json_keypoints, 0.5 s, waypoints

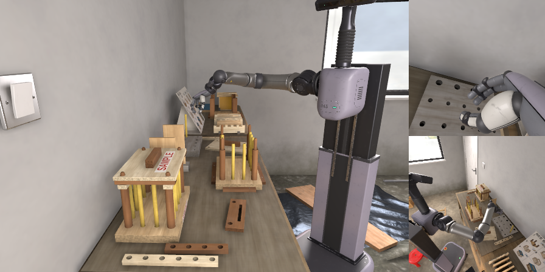R 486 -489 230, 29 14 -95, 39 -92 -2, 20, tips 13 23 104, 20 56 105, 5 56 105, -8 34 55. Base. Camera 1243 582 483, -57 -77 -28, -80 60 -2
{"arm": {"points": [450.9, -505.7, 343.2, 477.7, -470.0, 230.0, 493.6, -507.1, 229.3], "thumb": [13.0, 23.0, 104.2], "index": [19.8, 55.9, 105.3], "middle": [5.1, 56.0, 105.0], "ring": [-8.4, 33.9, 55.1]}, "base": [0.0, 0.0, 0.000]}

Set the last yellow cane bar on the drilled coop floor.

{"arm": {"points": [440.4, -660.0, 335.2, 430.4, -642.5, 215.3, 452.9, -675.0, 215.2], "thumb": [12.0, 23.0, 104.1], "index": [19.8, 54.8, 105.1], "middle": [4.9, 56.0, 104.7], "ring": [-8.4, 33.4, 55.5]}, "base": [0.1, -0.3, 0.000]}
